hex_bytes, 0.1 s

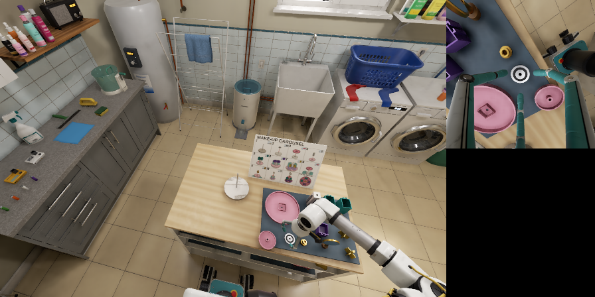R 349 1049 256, 0 100 0, -97 0 -23, 67, tips 0 -40 200, 34 20 200, -34 20 200. Base. Camera 1111, 0 78 63, 100 1 0

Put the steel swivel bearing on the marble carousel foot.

7FD8008058008008009D5800800800800800800800800800800800800
